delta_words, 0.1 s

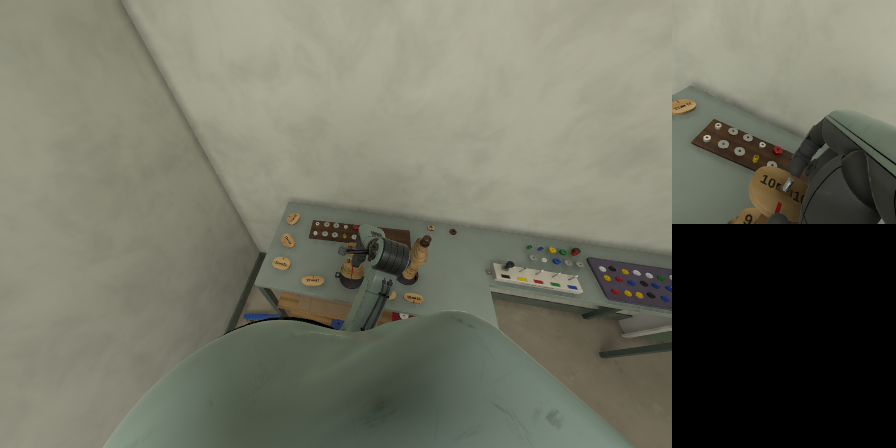R 68 660 373, -25 97 5, 19 0 98, 26, tips 22 25 129, 22 87 130, 8 53 76, -14 51 68. Base. Head -40 54. Camera 886, 0 80 59, 100 0 0

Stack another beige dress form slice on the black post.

R down 32 near 1 tipleft 2 close 15t500505499i501495499m500500500r500500500 B500500500
